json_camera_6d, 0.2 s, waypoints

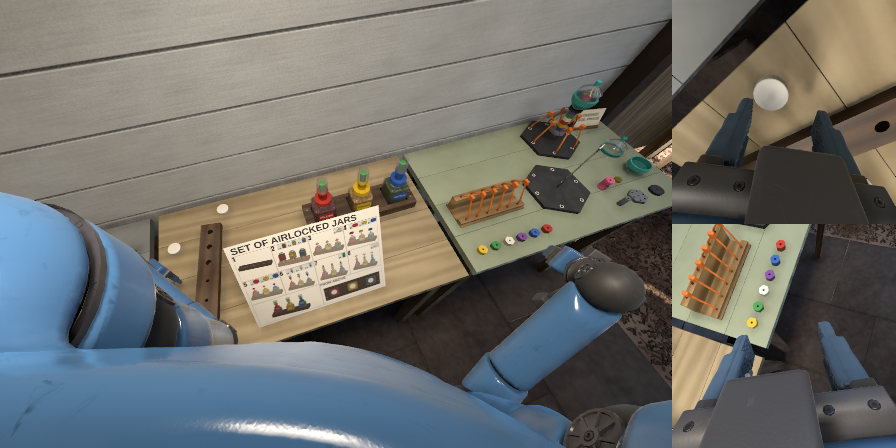R 515 87 611, 46 -4 89, 71 61 -35, 68. L -514 200 834, 0 51 86, 53 -73 43, 62. Base. Camera 887, 0 -51 -86
{"right": {"position": [0.515, 0.087, 0.611], "rotation": [0.530, -0.789, -0.311, 0.710, 0.614, -0.346], "gripper": 0.068}, "left": {"position": [-0.514, 0.200, 0.834], "rotation": [-0.849, -0.455, 0.267, 0.528, -0.733, 0.429], "gripper": 0.062}, "base": [0.000, 0.000, 0.000]}

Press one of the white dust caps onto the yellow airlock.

{"right": {"position": [0.515, 0.086, 0.612], "rotation": [0.530, -0.789, -0.311, 0.710, 0.614, -0.346], "gripper": 0.068}, "left": {"position": [-0.521, 0.215, 0.833], "rotation": [-0.861, -0.440, 0.256, 0.509, -0.740, 0.440], "gripper": 0.062}, "base": [0.000, 0.000, 0.000]}
